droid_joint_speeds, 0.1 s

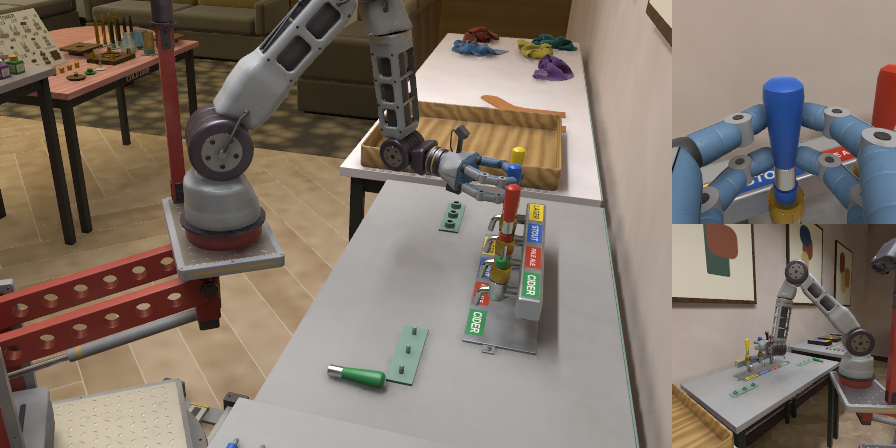R joints 4 36 134 -127 80 -98, 838 -231 192, 56 -82 -7, -82 -57 1, 17, tips 18 -16 145, 18 17 146, -18 14 145, -18 -14 144. Torso joints 316. Base. Camera 130 -1254 700, 29 85 -45, 95 -31 2

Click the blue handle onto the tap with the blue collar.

[0.00, 0.08, -0.02, -0.01, 0.04, 0.05, 0.98, 0.000, 0.000, 0.000, 0.000, 0.000, 0.000, 0.000, 0.000, 0.000, 0.000, 0.000, 0.000, -0.001, 0.000, 0.000, 0.00]
